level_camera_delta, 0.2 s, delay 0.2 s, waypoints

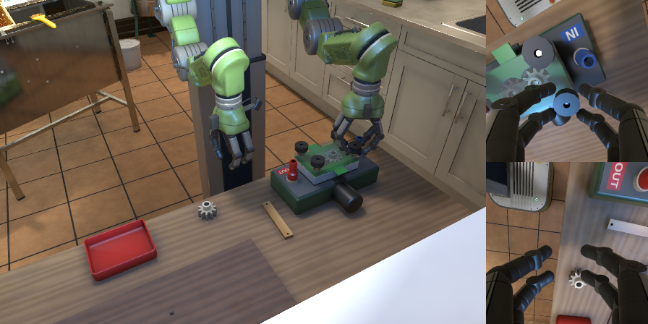R -46 569 751, 0 100 0, 60 0 -80, 34, tips 18 -25 147, 18 25 146, -18 25 146, -18 -25 147. L 260 554 765, 0 100 0, 100 0 -1, 27, tips 19 22 146, 18 -21 147, -18 -21 146, -18 21 146. Base. Camera 1548, -2 61 79, 100 3 0

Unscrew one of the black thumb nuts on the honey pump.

R500500500500499500501t500501500i500500500m500500500r500501499 L499499500500600500501t500500500i500500500m500500500r500501500 B500499500
